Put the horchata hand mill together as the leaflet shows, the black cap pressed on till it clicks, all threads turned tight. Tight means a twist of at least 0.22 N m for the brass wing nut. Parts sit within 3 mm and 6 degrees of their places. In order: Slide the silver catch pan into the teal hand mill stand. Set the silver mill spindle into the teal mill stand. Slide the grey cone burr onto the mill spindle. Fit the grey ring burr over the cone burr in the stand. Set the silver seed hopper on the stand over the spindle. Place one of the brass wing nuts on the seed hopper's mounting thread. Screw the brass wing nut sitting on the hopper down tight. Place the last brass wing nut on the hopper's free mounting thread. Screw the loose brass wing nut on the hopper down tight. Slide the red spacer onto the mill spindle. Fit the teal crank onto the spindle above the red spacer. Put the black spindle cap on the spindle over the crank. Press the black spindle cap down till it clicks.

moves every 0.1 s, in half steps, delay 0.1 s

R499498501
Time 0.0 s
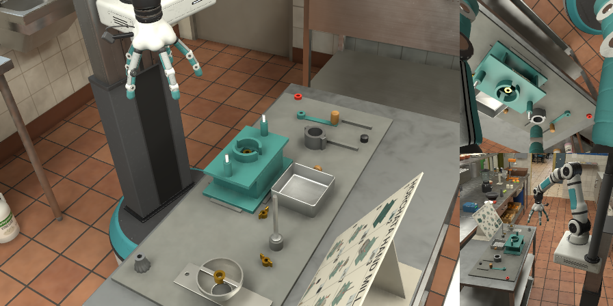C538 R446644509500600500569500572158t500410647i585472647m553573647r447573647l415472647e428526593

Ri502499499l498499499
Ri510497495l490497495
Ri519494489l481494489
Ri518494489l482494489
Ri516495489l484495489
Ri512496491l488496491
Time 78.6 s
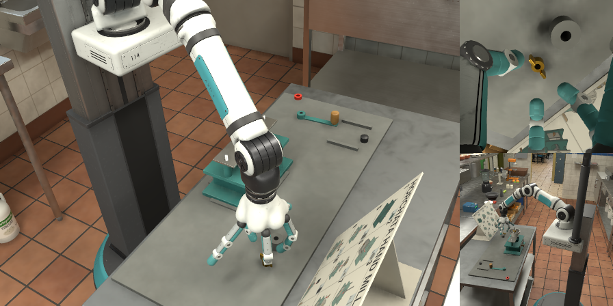C538 R501702425501600500565500424051t500466647i611464631m519527646r481528646l387463629e458581498

hold
R500498503
hold
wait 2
R497506500t500503500m499498500r501498500
R497518500t500505500m498497500r502497500
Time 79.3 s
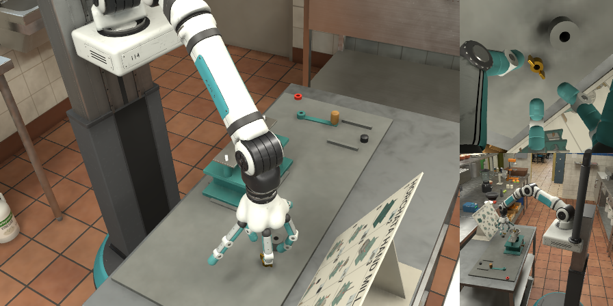C538 R501702426501600500565499424051t500466647i613463629m519527646r481528646l387463629e458581498

R497534500t500505500
R496544502500502500500t500505500m498497500r502497500
R496536502t500505500m498497500r502497500
R497524500t500505500m498497500r502497500
R499510501t500505500m498497500r502497500
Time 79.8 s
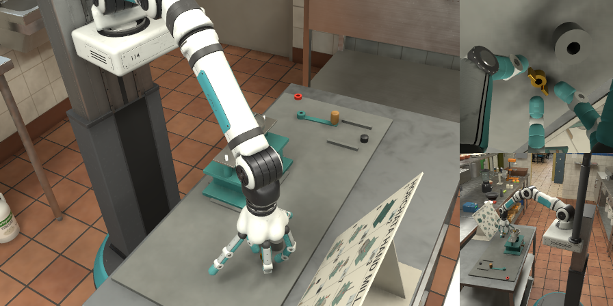C538 R501711425500600500565500424040t500474647i613463629m517523646r483524646l387463629e459587496

Rt500505500m498497500r502497500
Rt500505500m498497500r502497500
R499498501t500505500m498497500r502497500
Rt500505500m497497500r502497500
Rt500505500m497497500r502497500
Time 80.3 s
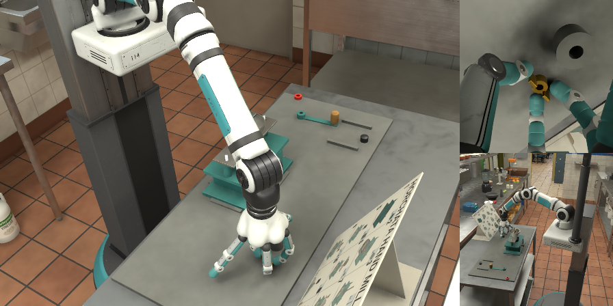C538 R501713425501600500565500424028t500481647i613463629m514519646r486520646l387463629e459588496

Rt500505500m497497500r502496500
Rt500501499m500499500r500499500
Rt500506496i498501502m497495497r503496497l502501502
R499498501t500512492i494502505m494491494r507492494l505502504
R499486501t500515491m492489493r508490493l506502505
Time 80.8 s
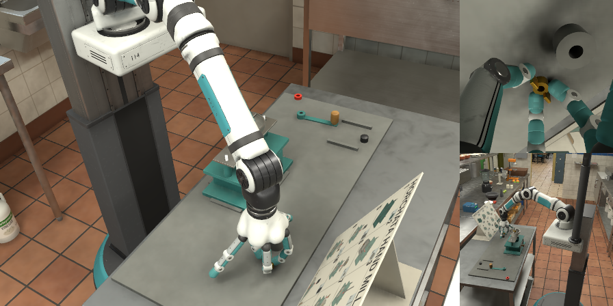C538 R501713425501600500565500424023t500485647i613463629m512517647r487518647l387463629e459588496

R497470503500498500500t500513492i494502505l506502505
R493452510500486500500i494502505l506502505
R489436517500468500500t500512493i494502505m491490493r508491494l506502505
R485420530500444500500i494502504l506502504
R482410540500426503500i494502504l506502504
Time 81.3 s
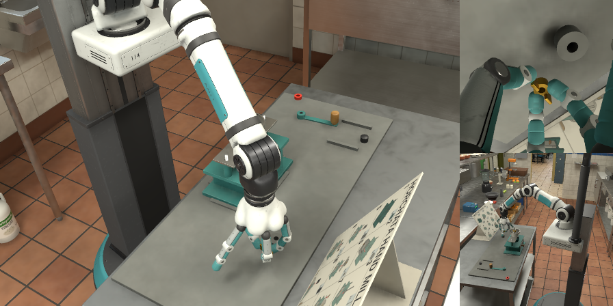C538 R500703427501600500573499432020t500487645i603466637m512516646r487517645l396467637e458579498

R479404546500416503500i493502504l507502504
R478406553501414501500i493502504m491491493r509491494l507502504
R477418566503416500500i494502504l507502504
R476432579501418501500i495502503l506502503
R473452590500426500500
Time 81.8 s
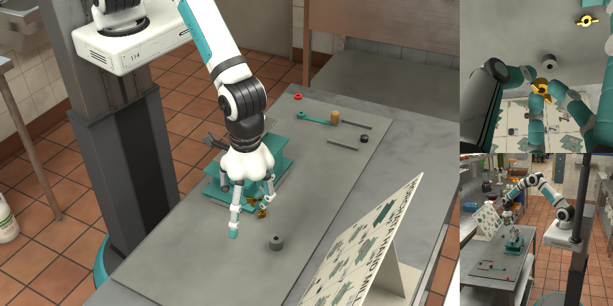C538 R494679441500600500600500502020t500487645i594469643m512516646r488517645l406470643e452555510

R471470599500432500500i499500500l503501501
R465474596501430501500t500511494i499500500m490491494
R461470589501426501500
R463472575501434501500i498501501
R469480559501448501500
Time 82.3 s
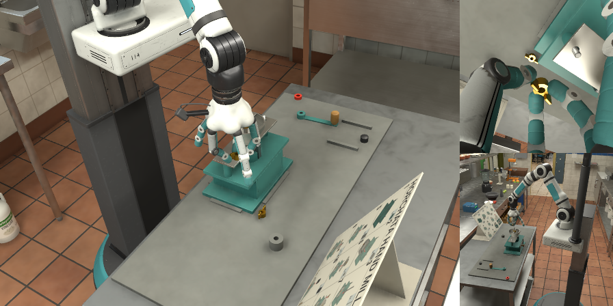C538 R486669466500600499575501566020t500487645i591471645m512516646r488517645l411471645e444537528

R481496535503468500500
R491510516503484500500m490491493r510492494
R496510504
R496504502
R496500502500500500500
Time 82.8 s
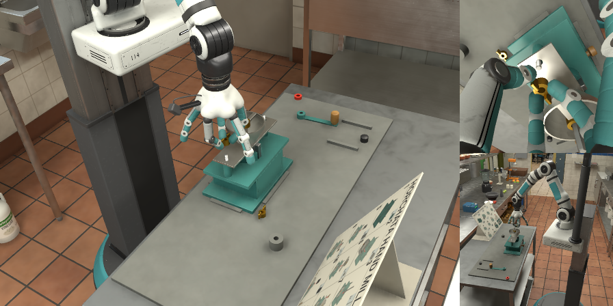C538 R482669475500600500554500584020t500487645i589471645m512516646r488517645l411471645e441533533

hold
hold
R499506499
R497514497499500501500
R496522496499500504500
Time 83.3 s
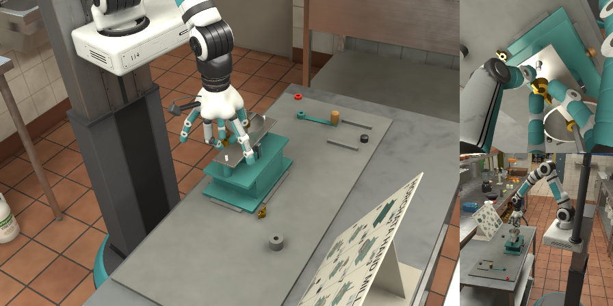C538 R481669475500600500554500584020t500487645i589471645m512516646r488517645l411471645e441533533

R496526496
R496524499500500503500
R497516500
R499512501
R497510500m489491493r511492494
